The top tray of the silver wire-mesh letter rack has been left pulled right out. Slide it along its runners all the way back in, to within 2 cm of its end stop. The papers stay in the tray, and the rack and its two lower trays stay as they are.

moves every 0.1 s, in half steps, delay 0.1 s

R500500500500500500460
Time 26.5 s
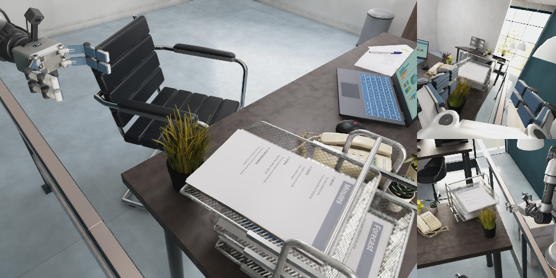C541 R441577387587507452452496412120e382505371

R504502498502498502460
R510506493504496506460
R519510489507494512460
R525516484511494517460
R534522477516490523460
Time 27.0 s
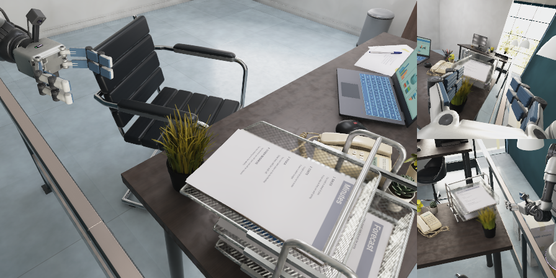C541 R444579385588514455455497411095e383501369

R540528471518486529460
R548532467520482531460
R555538462522482530460
R563542457524480528460
R571544453524476528460
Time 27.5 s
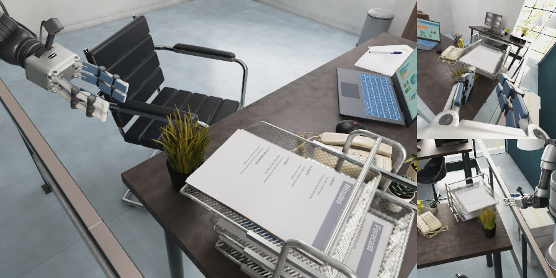C541 R456588377587541473468503405048e392487359

R575548449522476528460
R578552446522476528461
R575554457520480525500
R572554469515482519500
R561548482513486513500
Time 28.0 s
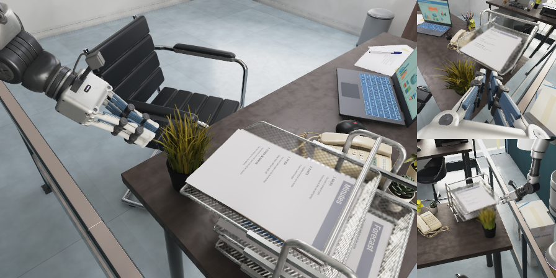C541 R474600366579561496484515402003e411482348

R553542488509488509500
R540530493507492508500
R530522496504494504500
R516514497
R506506500502498500500
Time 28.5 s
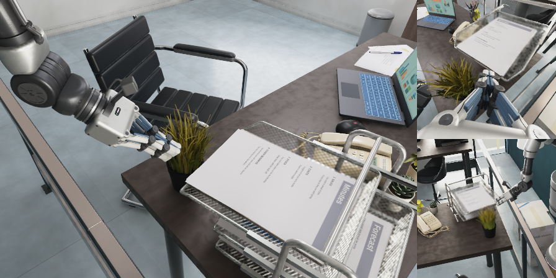C541 R483607364575566505490519402000e421486344

R502500500
hold
hold
R502510500
R502522500
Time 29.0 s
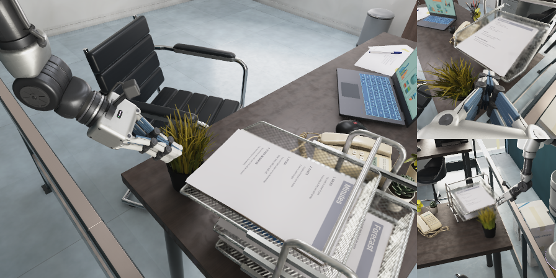C541 R483608364575565505490520402000e421486344

R504536498
R506544496
R510544493
R513540491
R519528487
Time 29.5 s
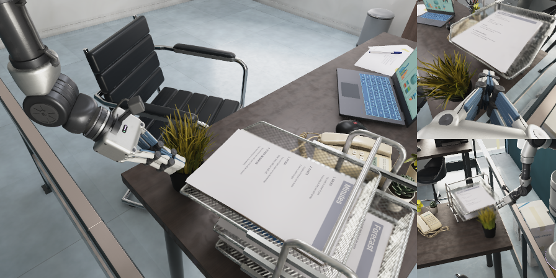C541 R485617363575565505490520402000e426495348

R523516482
R527506480
R530502476
R536500473500500498500
R544500469
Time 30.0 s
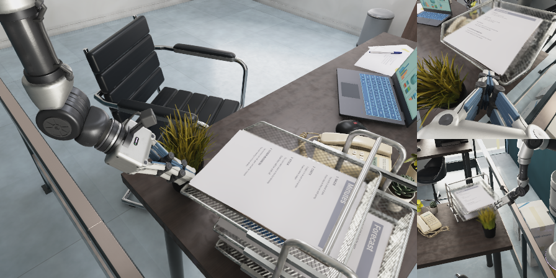C541 R492619358576565505490520402000e432497344

R550500464
R553500460
R555500460
R553500460500502498500
R549500462
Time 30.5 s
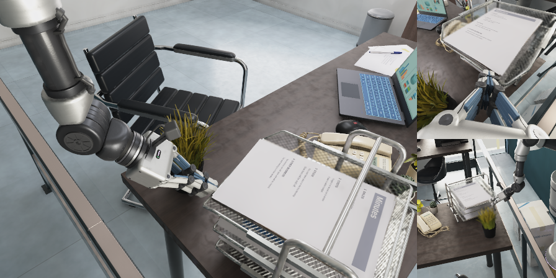C541 R504619349576565505490520403000e440498335

R544500467500500498500
R536500473
R528500478500500498500
R521500484
R515500489
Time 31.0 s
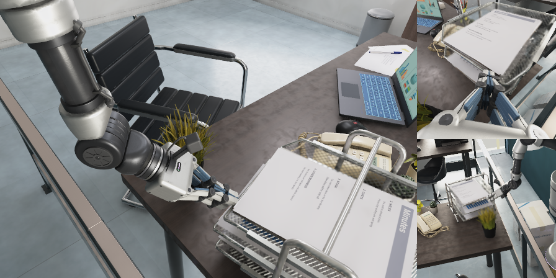C541 R512619343577564505490520403000e445499329

hold
R504500498
hold
hold
R490490501500500500540
R478480502500500500540
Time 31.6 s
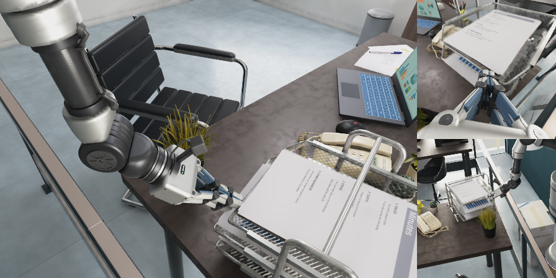C541 R513619342577564505490520403000e445499328

R464468505500500500540
R458462505500500500540
R457458509500500500540
R457456511500500500540
R457454515500500500540
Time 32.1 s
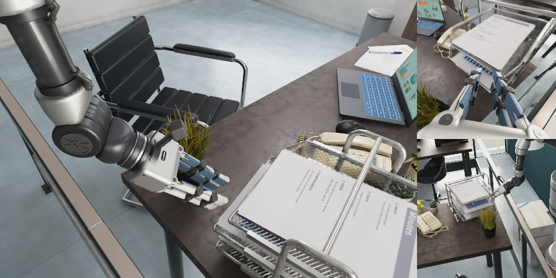C541 R503610344577563505490520403038e437489330

R459454515500500500540
R461454517500500500540
R463456517500500500540
R467462516500500500540
R473470514498500500540
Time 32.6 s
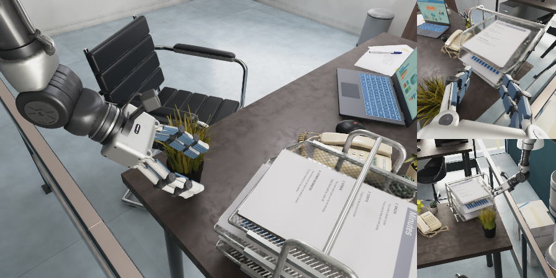C541 R494599348577563506490520403083e427479330

R481478509498500500537
R486484507
hold
hold
hold
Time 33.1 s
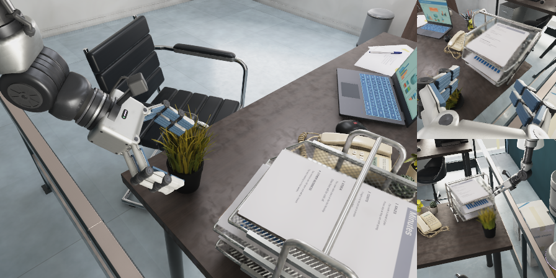C541 R491596349577563505490519402120e423476330

R500500500
hold
hold
hold
hold
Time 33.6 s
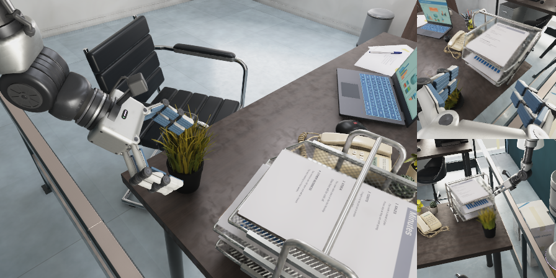C541 R491596349577563505490519402120e423476330

hold
hold
hold
hold
hold
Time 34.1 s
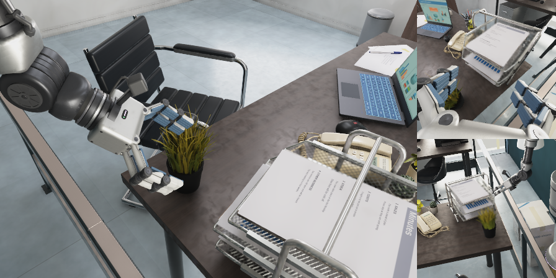C541 R491596349577563505490519402120e423476330

done
